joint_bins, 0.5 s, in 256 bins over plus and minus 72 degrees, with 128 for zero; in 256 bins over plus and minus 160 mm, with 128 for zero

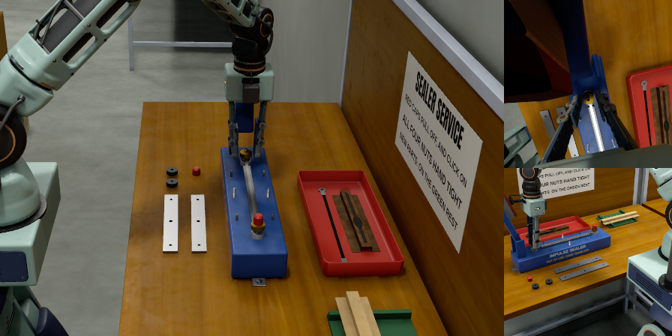R joints -16 42 32 91 -23 52 -38, 461 346 102, 0 6 -100, 100 3 1, 33. Torso joints 384. Base. Camera 324 -1057 806, 10 88 -47, 100 -9 4

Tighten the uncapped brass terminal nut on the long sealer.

143 137 153 129 105 134 36 62 127 128 128 128
